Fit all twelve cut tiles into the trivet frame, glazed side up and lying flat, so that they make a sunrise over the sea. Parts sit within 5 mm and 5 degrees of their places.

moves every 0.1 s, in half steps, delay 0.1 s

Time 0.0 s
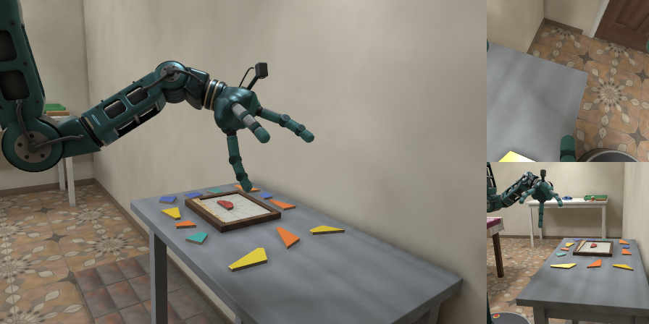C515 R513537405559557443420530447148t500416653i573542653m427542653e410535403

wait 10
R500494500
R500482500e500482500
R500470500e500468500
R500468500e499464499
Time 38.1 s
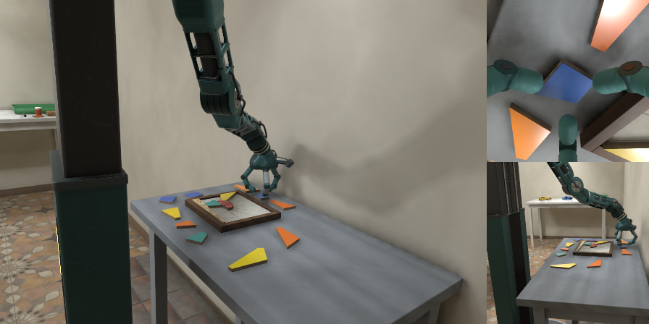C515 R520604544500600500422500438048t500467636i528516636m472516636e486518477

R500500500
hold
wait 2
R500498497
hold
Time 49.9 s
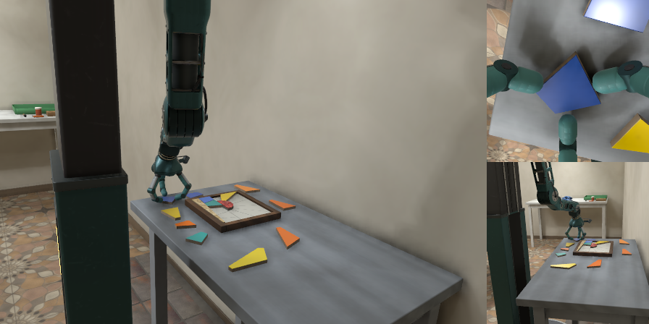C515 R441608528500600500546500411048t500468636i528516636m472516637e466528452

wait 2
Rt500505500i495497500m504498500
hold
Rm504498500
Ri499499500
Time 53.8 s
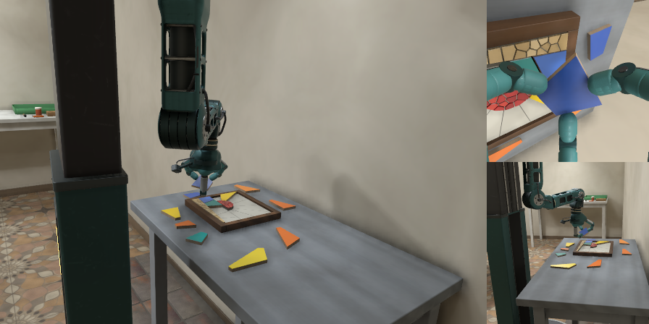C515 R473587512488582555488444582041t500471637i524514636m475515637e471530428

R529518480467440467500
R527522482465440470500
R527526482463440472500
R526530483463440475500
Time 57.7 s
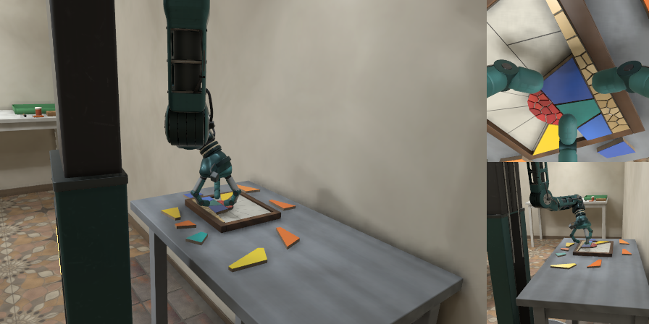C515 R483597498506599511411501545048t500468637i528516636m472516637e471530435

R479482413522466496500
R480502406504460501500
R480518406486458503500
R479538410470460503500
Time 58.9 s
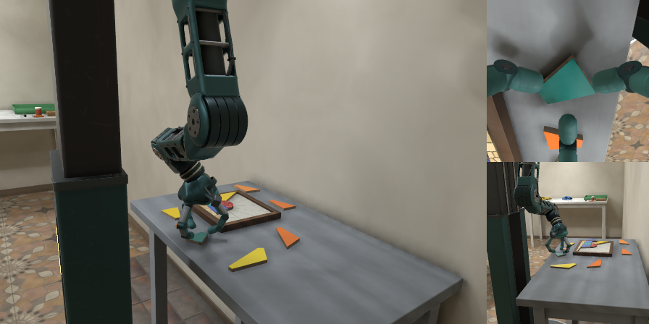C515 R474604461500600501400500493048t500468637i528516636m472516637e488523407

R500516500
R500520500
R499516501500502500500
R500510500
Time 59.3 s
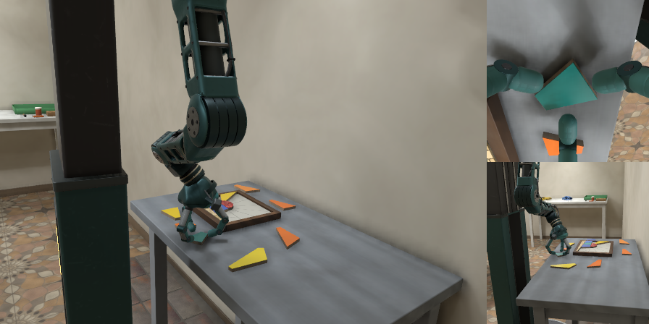C515 R474607461500600501400500493048t500468637i528516636m472516637e488524407

hold
hold
hold
Rt500505500i495497500m504497500
Rt500511500i490494500m509495500
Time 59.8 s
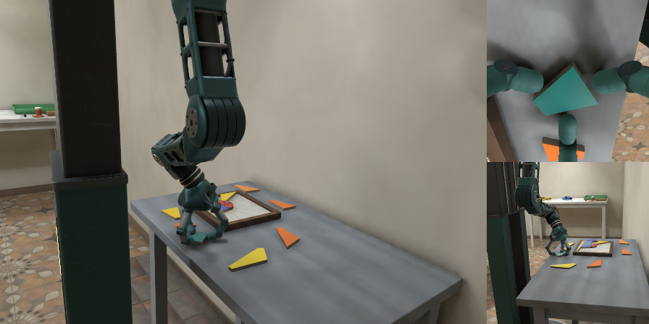C515 R474608461500600500400500494048t500468637i528516636m472516637e488524408

Rt500501499i498499499m502499499
Rt500503498i495497497m505497497
Rt500500499i499499499m502499499
Rt500504500i495497499m505497499
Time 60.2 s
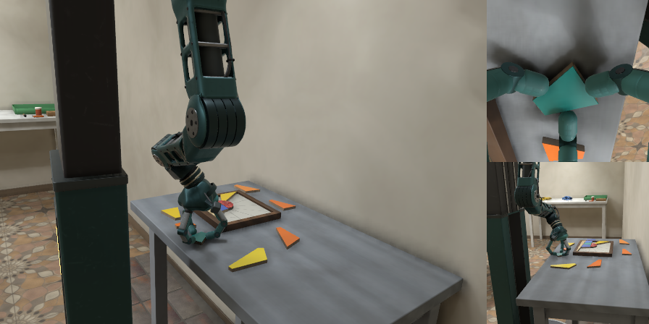C515 R474608461500600500400500494035t500473635i522512635m478513635e488524408

Rt500503499m505497499
R500500500
hold
Ri496498498
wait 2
R500496500
R500488503500502500500
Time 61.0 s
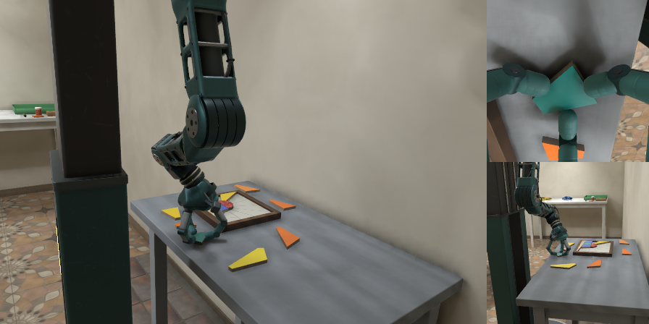C515 R474608461500600500400500494034t500474636i521512636m478513636e488524408

R500476506507514504500
R499466510516532509500
R499454516526548513500
R498446523530560517500
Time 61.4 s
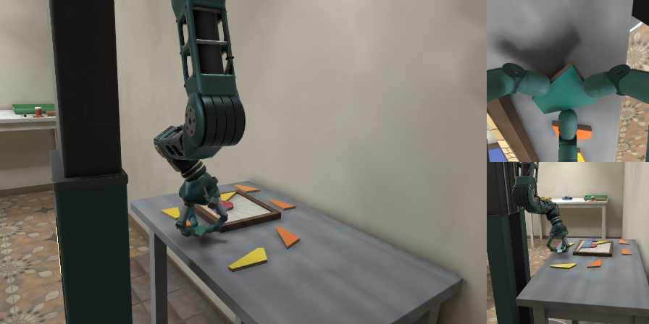C515 R474602463496600508401496509034t500473636i521512636m478512637e488523405

R499448531533564520500
R499456537533566520500
R502466540533564520500
R503474544534564523500
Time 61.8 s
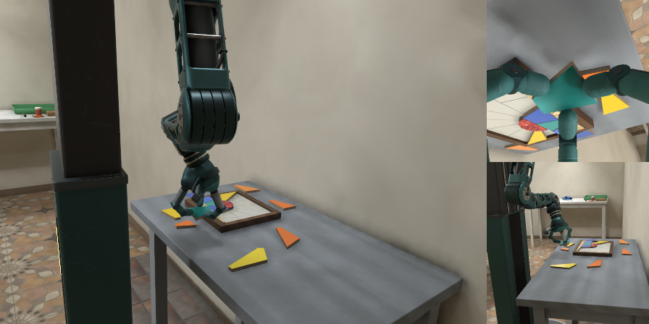C515 R474592470493594534416476549034t500473636i521512636m478512637e485521399

R505482545532564524500
R508486545531566526500
R509490546530566527500
R512494546527566527500
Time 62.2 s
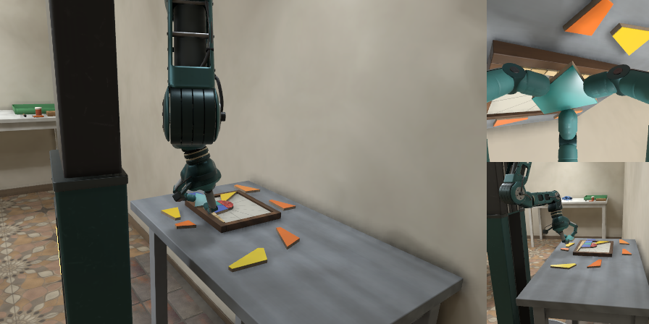C515 R475588480500582557453450573034t500473636i521512636m478512637e479520396

R515498546521566527500
R518500546520568529500
R518504543514568532500
R517506540509568532500
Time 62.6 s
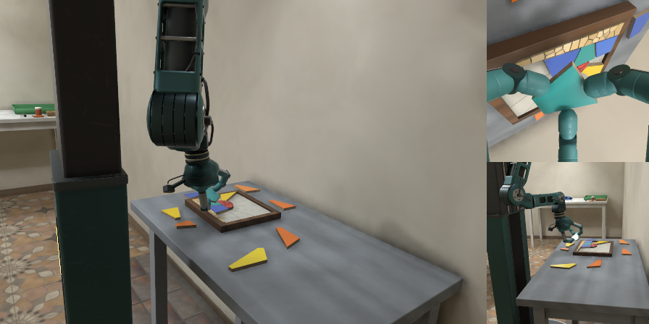C515 R479587490514574566502433574034t500473636i521512636m478512637e472522399

R517508537503568532500
R517508532499568534500
R518512527496568537500
R518512522495566536500
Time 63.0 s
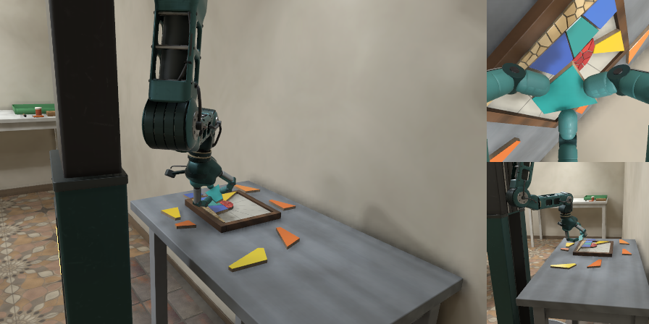C515 R483589497527578556552439559034t500473636i521512636m478512637e468526409

R518514516489566536500
R517516511486566536500t500503499m505497496
R520516505486566536500
R518518498485566535500
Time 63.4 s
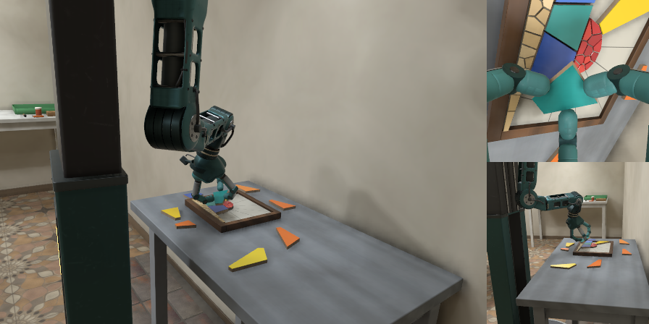C515 R487593500528589536588461529034t500473636i521512636m478512636e467529420

R517518494482566535500
R514518491482566535500
R515516487483566533500
R513516485483564533500
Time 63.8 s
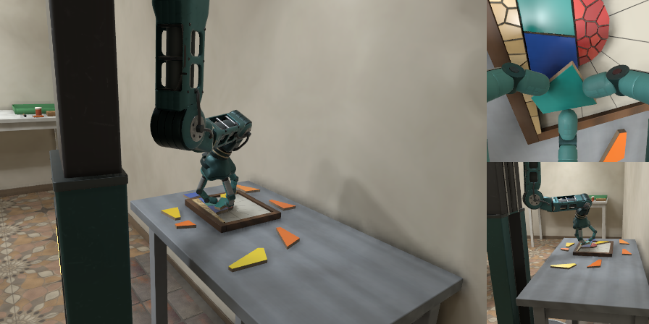C515 R490597498516598513598486486034t500473637i520512636m479512636e468530429

R512514487484554526500t500504498m504497498
R508510491488540519500t500503498i499499499m502498498
R504504496495520509500i499499499m502497498
R501502499499506501500i499499499m502497498
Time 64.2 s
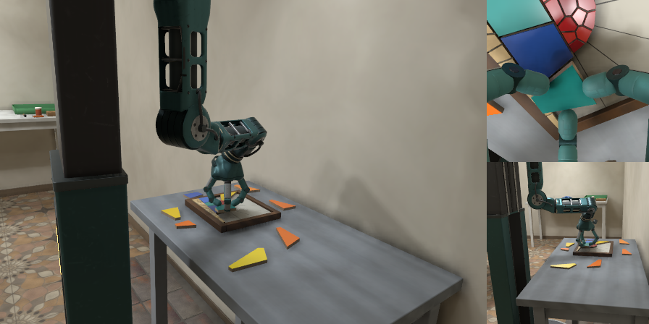C515 R491599495500600500588500453034t500473637i520512636m478512636e470530433

Ri499499500m502497499
hold
hold
R501504499501498501500
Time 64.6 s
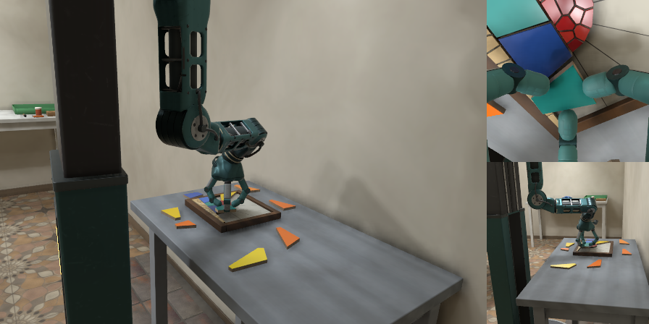C515 R491600495500600500588500453034t500473636i520512636m478513636e470530433

R503508500501496501500
R503508500
R501508501500498500500
R500510500
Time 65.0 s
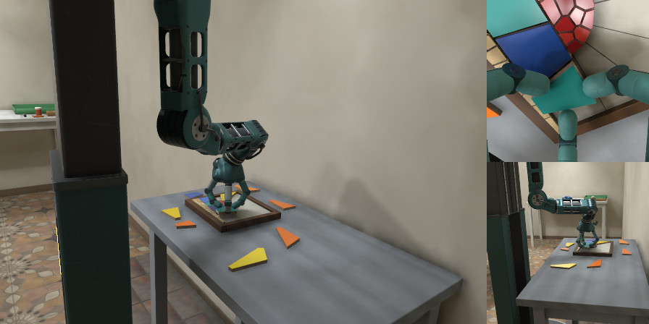C515 R492601495500600501589501454034t500473636i521512636m478513636e470530434

R500510500
R500506500i499499499m503497499
R500502500i499499499m503497499
Ri499499499m503497499
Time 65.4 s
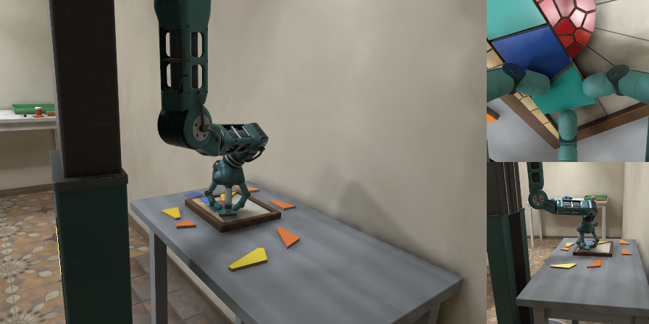C515 R492603495500600501589500455034t500473636i521512636m478513636e470530434

Ri499499499m503497498
Ri499499499m503497498
R500500497i499499499m503497498
Ri499499499m503497498
R500500497i499499499m503497498
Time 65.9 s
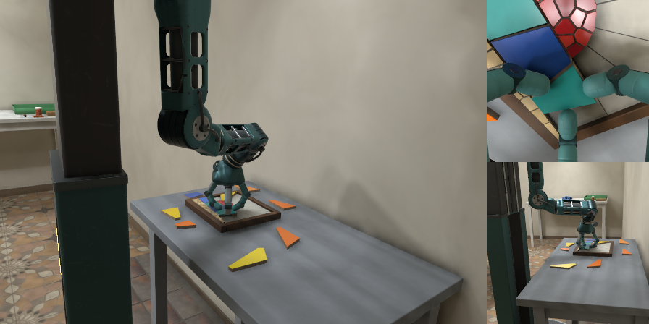C515 R492603495500600501589501455034t500473636i521512636m478513637e470530434

Ri499499499m503497498
Rm503497498
Ri499499500m503497498
Rt500502499m502498498
Rt500501500i500499500m501499500
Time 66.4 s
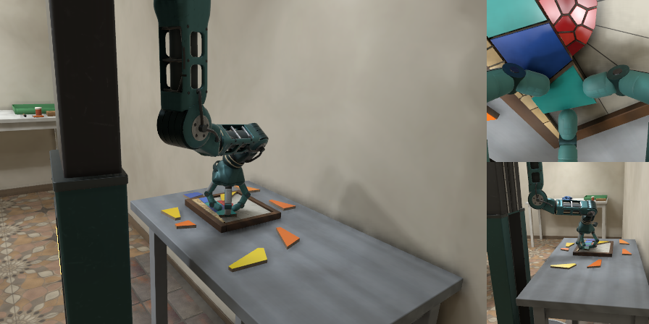C515 R492603494500600501589501455034t500473636i521512636m478513637e470530434

Rt500499500i501500500m499500500
Rt500498500i501501500m499501500
Rt500497500i502501500m498501500
Ri504502500m497502500
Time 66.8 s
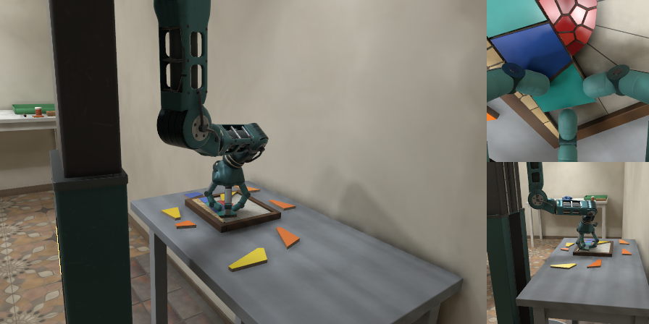C515 R492603494500600501589501455035t500473636i521512636m478513637e470530434

Rt500499500
hold
hold
hold
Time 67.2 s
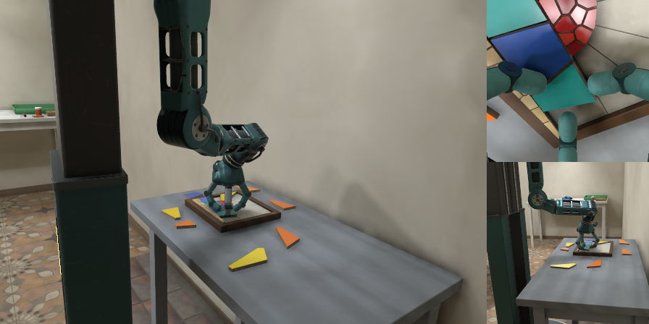C515 R492603494500600501589501455041t500471636i525514636m475514637e470530434

R500496500
R499490501500498500500
R488478510505490494500
R473466521513480485500
R453460530523468478500
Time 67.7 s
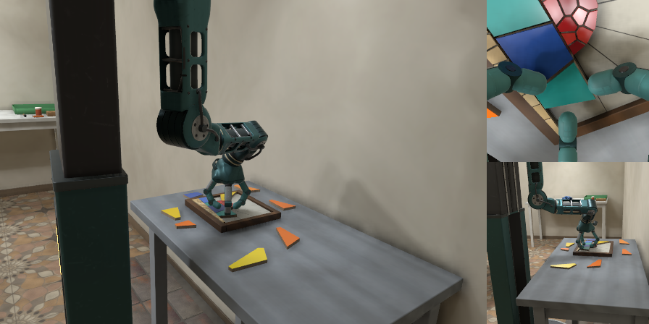C515 R491601495501600502590500457041t500471636i525514636m475515637e470530433

R439460534531462472500
R427468523540462471500
R420476505543468477500
R415482474538480491500
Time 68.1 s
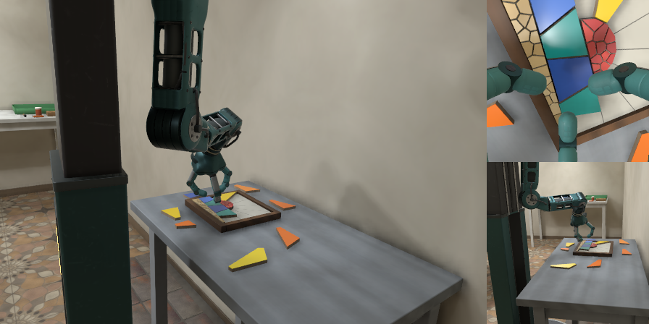C515 R479593502517595525597488479041t500471636i525514636m475515637e467529421

R417488446527492506500
R423496424507504520500
R430502417487512526500
R435506417472514528500
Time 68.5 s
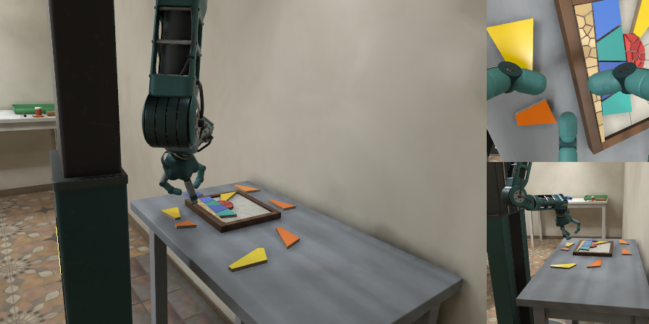C515 R462590493514589543598492485041t500471636i525514636m475515637e471523401

R438510416460514529500
R444512419453516525500
R448510423450514519500
R459508435457512515500
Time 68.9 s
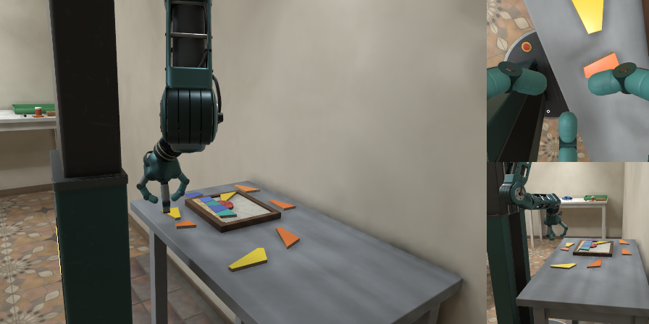C515 R449592475499598518596505474041t500471636i525514636m475515637e479521397

R471506452466508510500
R483502474482504505500
R494500492493502502500
hold
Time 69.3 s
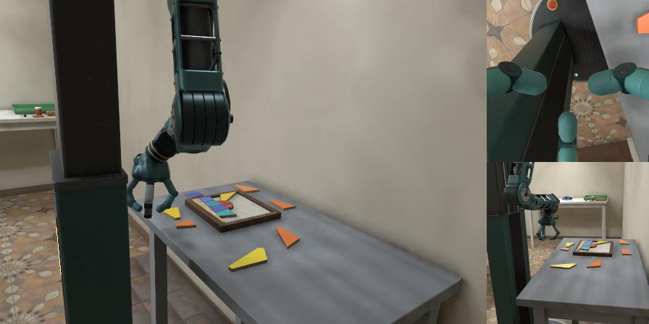C515 R442593464492600494594505467041t500471636i525514636m475515637e482522400

hold
Ri501500500
Rt500490506i509505507m491505506
Rt500464512i531518513m469518513
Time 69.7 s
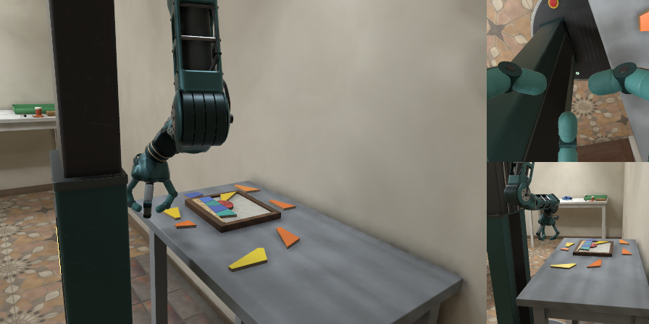C515 R442593463492599493594505466042t500470637i525515636m475515637e482522400

Rt500442506i555532507m445532507
Rt500437494i559534494m441534494
hold
Rt500480491i520512489m480512489
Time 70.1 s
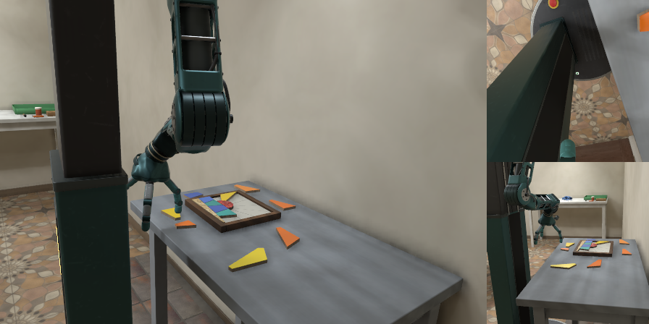C515 R442593464492599493594505466148t500406643i582548645m418548645e482522400

Rt500491495i507504495
hold
R500504500
R500526500
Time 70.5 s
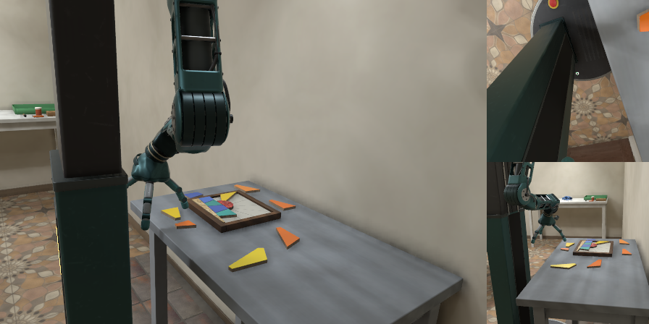C515 R442593464492599493594505466148t500392635i593554638m406554638e482522400

R501548501
R501550501
R501540501
R500528500
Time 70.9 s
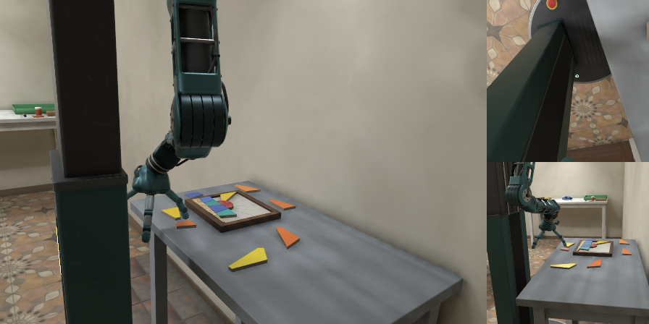C515 R442602464492599493594505466148t500392635i593554638m406554638e481523402

R500522497
R495512490
R492506482i501501499
R489506476
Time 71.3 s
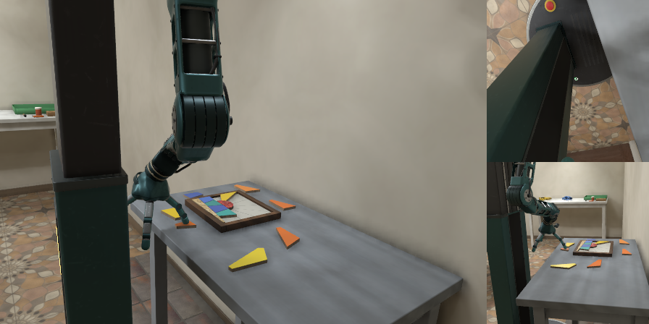C515 R442605463493600495594505466148t500392635i595555637m406554638e482523403

R488504475
R487502472
R488502475
R492502482i499499501
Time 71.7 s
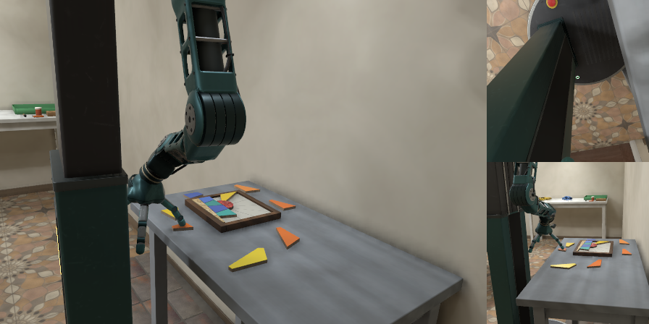C515 R440605459493600495594505467148t500391635i596555636m406554638e488522402

R495498490i498499501
R497488494
R498474496
R499452499
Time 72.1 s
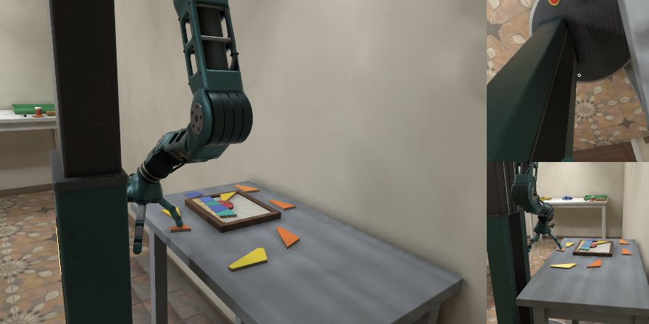C515 R439604457493600494594505466148t500392635i594554638m406554638e490521402

R499438499i501501499
R500454500
hold
hold
